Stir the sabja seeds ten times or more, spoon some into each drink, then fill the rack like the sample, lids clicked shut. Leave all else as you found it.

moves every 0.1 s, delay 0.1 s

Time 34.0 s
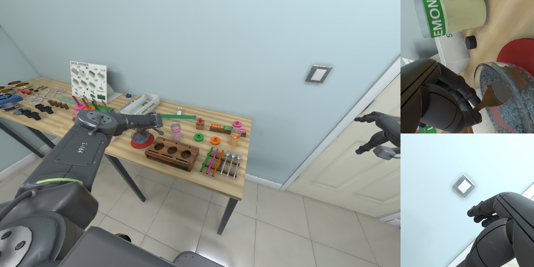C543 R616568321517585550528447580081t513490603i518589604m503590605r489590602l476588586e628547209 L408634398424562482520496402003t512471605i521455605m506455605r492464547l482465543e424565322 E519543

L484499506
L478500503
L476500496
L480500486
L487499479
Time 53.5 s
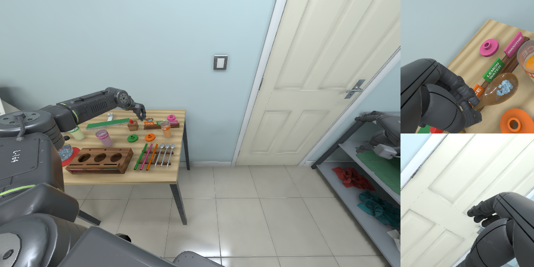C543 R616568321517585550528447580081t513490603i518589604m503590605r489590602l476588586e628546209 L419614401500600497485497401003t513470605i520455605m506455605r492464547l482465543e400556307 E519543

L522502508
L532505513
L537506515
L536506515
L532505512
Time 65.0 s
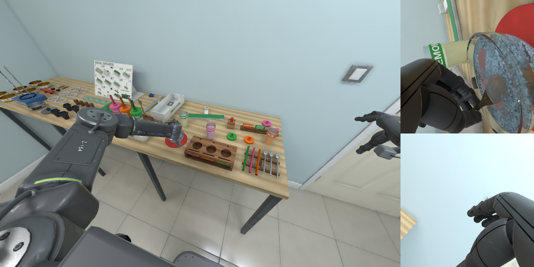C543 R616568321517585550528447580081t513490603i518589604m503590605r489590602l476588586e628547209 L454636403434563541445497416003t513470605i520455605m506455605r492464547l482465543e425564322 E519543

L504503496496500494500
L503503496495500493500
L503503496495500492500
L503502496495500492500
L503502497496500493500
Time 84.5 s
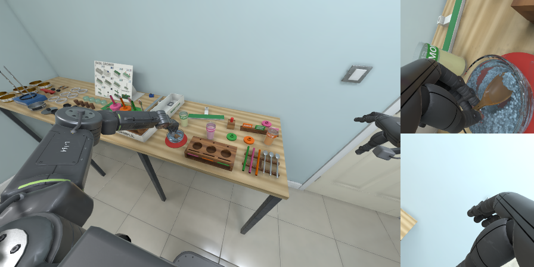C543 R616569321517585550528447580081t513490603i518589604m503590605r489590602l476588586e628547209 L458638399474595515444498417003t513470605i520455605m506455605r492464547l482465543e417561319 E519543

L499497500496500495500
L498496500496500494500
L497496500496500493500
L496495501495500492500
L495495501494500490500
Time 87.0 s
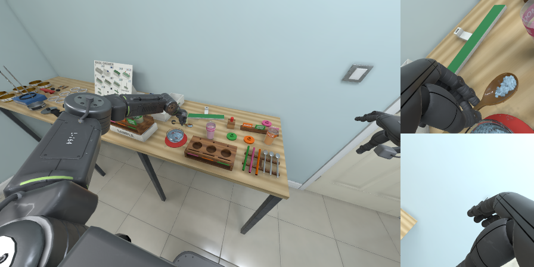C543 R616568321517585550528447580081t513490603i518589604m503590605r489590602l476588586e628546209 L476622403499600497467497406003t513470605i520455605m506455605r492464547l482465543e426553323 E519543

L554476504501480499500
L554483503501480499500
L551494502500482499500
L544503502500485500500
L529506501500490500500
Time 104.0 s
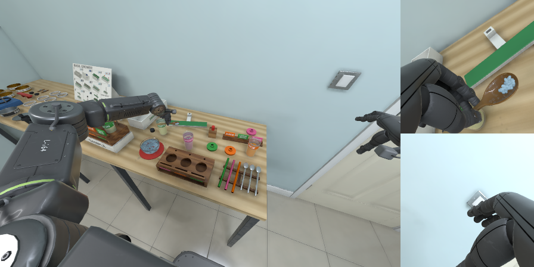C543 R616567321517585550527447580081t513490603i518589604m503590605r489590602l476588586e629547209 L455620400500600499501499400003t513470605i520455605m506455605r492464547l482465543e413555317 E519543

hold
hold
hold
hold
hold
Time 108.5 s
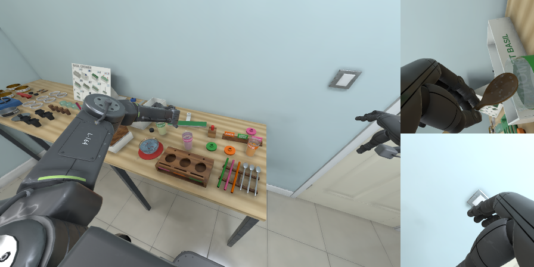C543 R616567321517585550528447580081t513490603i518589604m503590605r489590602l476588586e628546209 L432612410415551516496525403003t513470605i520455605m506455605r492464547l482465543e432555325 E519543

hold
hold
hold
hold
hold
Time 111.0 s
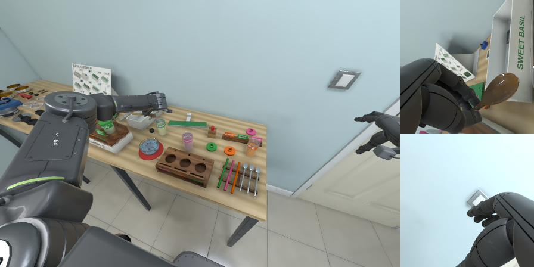C543 R616568321517585550528447580081t513490603i518589604m503590605r489590602l476588586e628547209 L423607403445584500539526412003t513470605i520455605m506455605r492464547l482465543e419551320 E519543

L477506479506480486500e485499492
L477510479505480486500e487496492
L477514480505481486500e487498492
L477519479505481486500
L477525479505480486500
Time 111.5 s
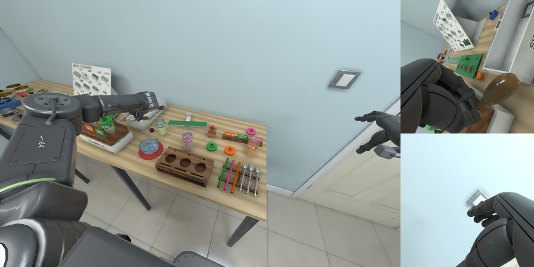C543 R616568321517585550528447580081t513490603i518589604m503590605r489590602l476588586e628546209 L414611395463593495566522428003t513470605i520455605m506455605r492464547l482465543e412550316 E519543

L477530479505480486500
L477534479506480486500
L477537479506481486500
L477539479506481486500
L477539479505481486500
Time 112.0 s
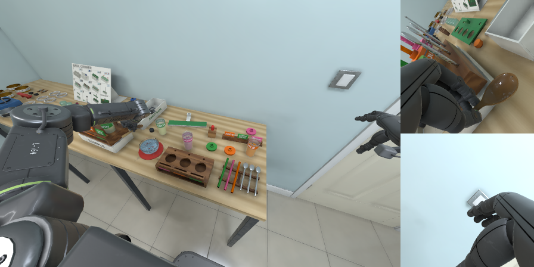C543 R616568321517585550528447580081t513490603i518589604m503590605r489590602l476588586e628546209 L406624387483599496586512451003t513470605i520455605m506455605r492464547l482465543e405554312 E519543

L479535481505483487500
L483529484504486489500e492509493
L489519489503491493500e496503496
Le499502499
hold
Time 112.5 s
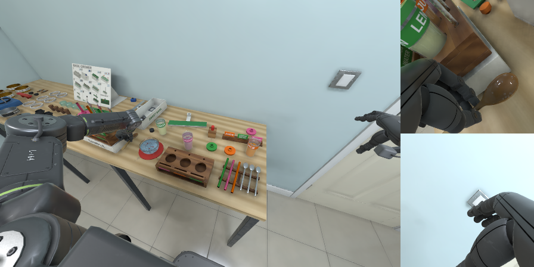C543 R616568321517585550528447580081t513490603i518589604m503590605r489590602l476588586e628547209 L400637381499600500595501469003t513470605i520455605m506455605r492464547l482465543e401559308 E519543

hold
hold
hold
hold
L500509499
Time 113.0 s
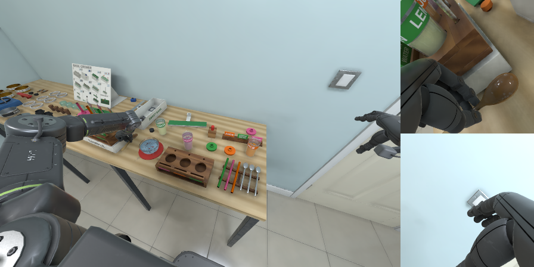C543 R616568321517585550528447580081t513490603i518589604m503590605r489590602l476588586e628546209 L399637380500600500595500470003t513470605i520455605m506455605r492464547l482465543e401559308 E519543

L500518499
L500523499
L500523499
L500520499
L500517499t501486495i499506497m499506497
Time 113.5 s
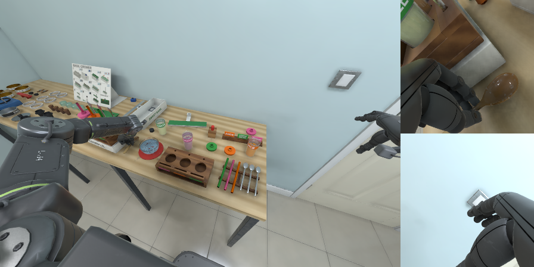C543 R616568321517585550528447580081t513490603i518589604m503590605r489590602l476588586e628546209 L399644380500600500595500470003t513470605i520455605m506455605r492464547l482465543e403562309 E519543

L500511499t500495499i500502499m500502499
Lt500501500i500499500m500499500
L500502499t500501500i500499500m500499500
Lt500501500i500498500m500498500
Lt500502500i500497500m500498500
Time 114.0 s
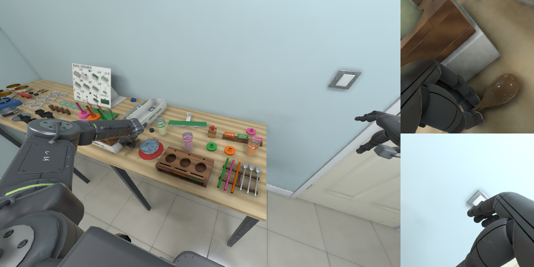C543 R616568321517585550528447580081t513490603i518589604m503590605r489590602l476588586e628546209 L399648380500600500595500470007t513472605i520453605m506453606r492464547l482465543e404564310 E519543

Lt500505499i499494500m500493499r500501501l500501501
Lt500506500i500492500m500492500
Lt500503500i500494500r500500504l500502504
Lm499497500r500501504l500501503
Lr500501506
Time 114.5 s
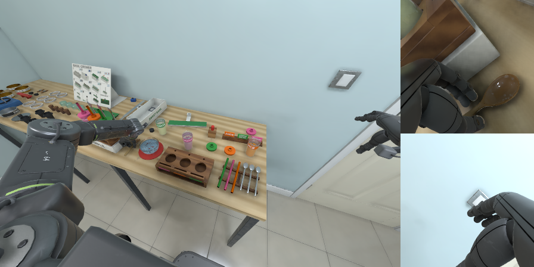C543 R616568321517585550528447580081t513490603i518589604m503590605r489590602l476588586e628546209 L399648381500600500595500470020t512477605i520444605m506445605r492465550l481467546e404564311 E519543

Ll501500504
Lr500500504
Lr500500502l501501502
Ll500500501
hold
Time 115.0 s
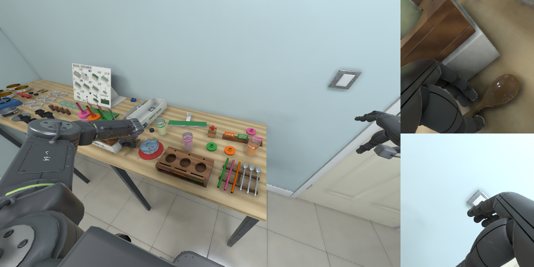C543 R616568321517585550528447580081t513490603i518589604m503590605r489590602l476588586e628546209 L399648381500600500595500470020t512477605i520444605m505444605r492466555l482467549e404564311 E519543

hold
hold
Ri501500500r500493501l500499501
Rm501500500r500468497l501483506
Ri502500500m502500500r501447475l505456499
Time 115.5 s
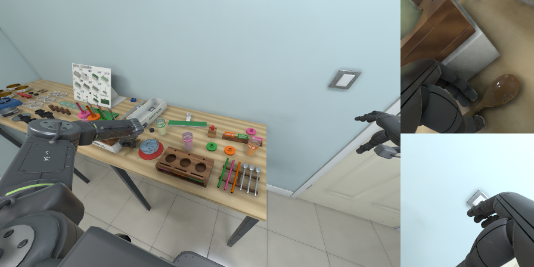C543 R616568321517585550528447580081t513490603i518589604m503590605r489585603l476586587e628546209 L399648381500600500595500470020t512477605i520444605m505444605r492466556l482467550e404564311 E519543

Rr502456458l506448476
Rr501479463l504466460
Rr501496480l501490469
Rr500500494l500501485
Rr500500498l500501496
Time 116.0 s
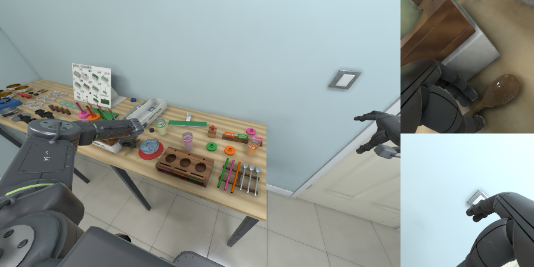C543 R616568321517585550528447580081t513489603i520589604m505590605r491533559l482533552e628546209 L399648381500600500595500470020t512477605i520444605m505444605r492466556l482467550e404564311 E519543

R499500499500500501500r500500498
R495500500501499505500l500500499
R487501501502498512500r500500498
R477501503503497523500
R466500504504496535500r500500499
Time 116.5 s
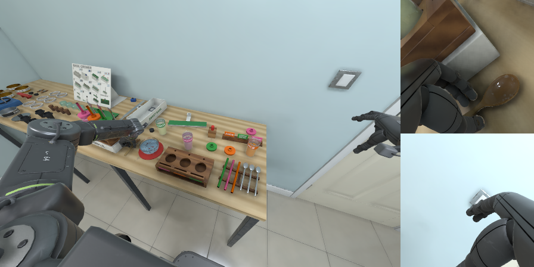C543 R612568322507586551532449580081t513489603i520589604m505590605r491533557l482533550e628546209 L399648381500600500595500470020t512477605i520444605m505444605r492466556l482467550e404564311 E519543

R456495504505495548500r500500499
R448488504506495561500e501507504
R443477502506496573500e501508503
R443464501504496584500e502511503
R450449499502497595500e501510504
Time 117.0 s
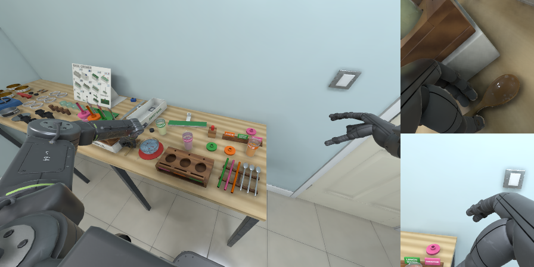C543 R593564324448566555555476580081t513489603i520589604m505590605r491533556l482533550e628548210 L399648381500600500595500470020t512477605i520444605m505444605r492466556l482467550e405564311 E519543

R463435497500497605500e501510503
R482424496497497613500e501510501
R506420495495497620500e501510501 Le503498501
R532424496493495625500
R554436498492494627500
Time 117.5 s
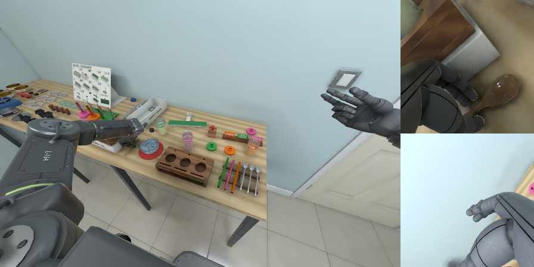C543 R582533323427455552525553581081t513489603i520589604m505590605r491533556l482533550e629552210 L399648380500600500595500470020t512477605i520444605m505444605r492466556l482467550e405564311 E519543

R566455500492492626500e501513503 Le502500501
R569477502493491623500e500511506
R565499505493490618500e501513509 Le501502500
R557520507494491613500e500514510
R548536507494493609500e500514510
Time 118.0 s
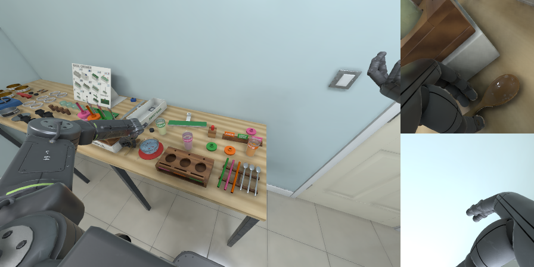C543 R613520325552441562429510570081t513489603i520589604m505590605r491533556l482533550e629557212 L399648381500600500595500470020t512477605i520444605m505444605r492466556l482467550e405564311 E519543

R537549505494496604500e500515508
R525557502493499597500e499515509
R513560498492502590500e499515507
R503559495491504582500e499514506
R495554492490505572500e499513504
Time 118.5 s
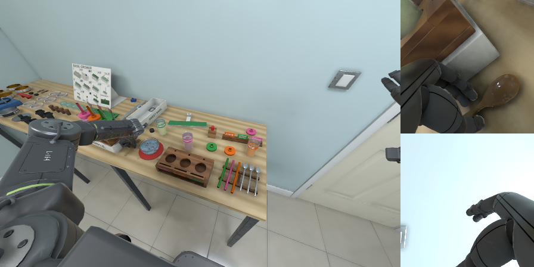C543 R624543327569532565462440570081t513489603i520589604m505590605r491533556l482533550e629562214 L399649380500600500595500470020t512477605i520444605m505444605r492466556l482467550e405564311 E519543

R490547490490506562500e499512503
R487540489490506552500e499511502
R486532489491506542500e499509503
R488523490493505532500e499509502
R491515493495503521500e499506503
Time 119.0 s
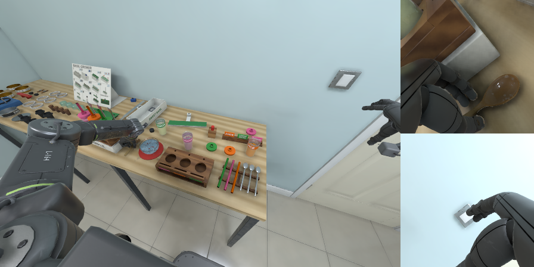C543 R618562323524582552520443580081t513489603i520589604m505590605r491533556l482533550e628566215 L399648381500600500595500470020t512477605i520444605m505444605r492466556l482467550e405564311 E519543

R495507495497502512500
hold
hold
hold
L501486498
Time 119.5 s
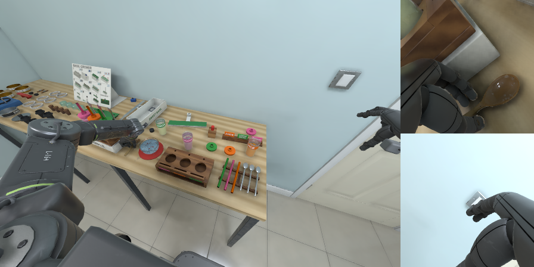C543 R616565322516585550528448581081t513489603i520589604m505590605r491533556l482533550e628567215 L399648381500600500595500470020t512477605i520444605m505444605r492466556l482467550e405564311 E519543

R499501499500499499500t500503501i500495501m500497500 L503472498501502500500
R493508499498494499500t500508501i500489501m500492500 L512461497503508501500
R486517499496488498500t500512501i500486501m500488500 L520457495505514502500
R479526500493483498500t500512500i500488500m500488500 L528457494507519503500e480481484
R475531500492479498500t500511500i500489500m500488500 L533457494508522504500
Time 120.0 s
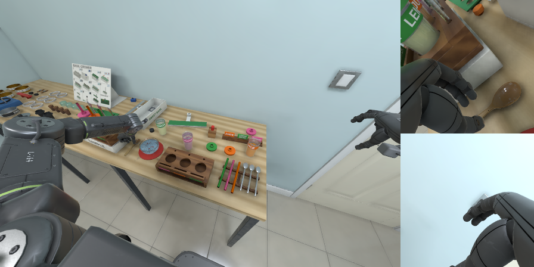C543 R614568322514586548521450584066t513500605i520576606m505580605r491533556l482533550e628567214 L403637380498600503592503461020t512477605i520444605m505444605r492466556l482467550e400560307 E519543

R472534501491478498500t500512500i500489500m500488500 L535458494508523504500
R472535501491477498500t500514500i500489500m500488500 L535459494508523504500
R471535501491477498500t500512500i500488500m500488500 L535459493508524504500
R471535501491477498500t500510500i500491500m500488500 L535459493508524504500
R470534501491476498500t500510500i500494500m500492500 L535459493509524504500
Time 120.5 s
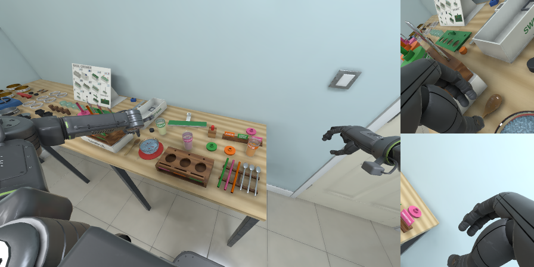C543 R602581323504592540492461592029t513518605i520558606m505561605r491533556l482533550e628569215 L417620378495599515575514435020t512477605i520444605m505444605r492466556l482467550e393555300 E519543

R471534501491476498500t500503500i500496500m500495500 L534459494509524504500
R471535502491476498500t500504500m500497500 L534460494508524504500
R471535502491477497500t500505499i500496499m500496499l501500499 L535459494508524503500
R471535502491477497500t500502500i500499500m500499500l501500500 L534459494508524503500
R470535501491477497500 L534459494509524503500
